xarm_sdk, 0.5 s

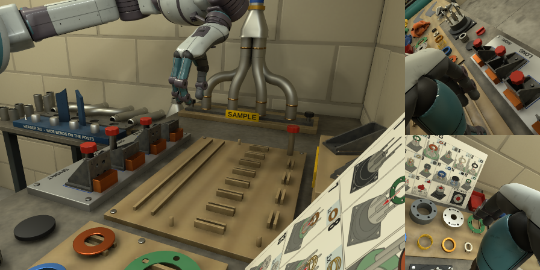R 691 -276 322, 0 0 -100, 95 -32 0, 119, tips 21 -14 152, 30 130 154, 6 130 155. L 757 311 152, -2 0 -100, 11 99 0, 44, tips 21 -26 153, 34 -90 155, 9 -91 154. Base. Camera 1091 -311 295, -41 85 -33, 90 44 2
right.set_servo_cartesian([691.1, -275.9, 322.0, 179.9, -0.1, 71.2])
right.set_gripper_position(850)
right.move_thumb(21.3, -13.6, 151.9)
right.move_index(29.9, 129.6, 153.6)
right.move_middle(5.7, 130.3, 154.5)
left.set_servo_cartesian([757.4, 311.1, 152.2, -179.8, -0.9, 173.9])
left.set_gripper_position(313)
left.move_thumb(21.2, -26.0, 153.0)
left.move_index(33.6, -89.9, 154.8)
left.move_middle(8.8, -90.5, 154.4)
base.move(0.0, 0.0, 0.0)

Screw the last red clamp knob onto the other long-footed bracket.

left.set_servo_cartesian([849.0, 353.3, 194.0, -179.9, -0.3, 209.7])
left.set_gripper_position(316)
left.move_thumb(21.4, -26.1, 153.1)
left.move_index(33.6, -89.5, 154.1)
left.move_middle(8.7, -90.6, 154.4)
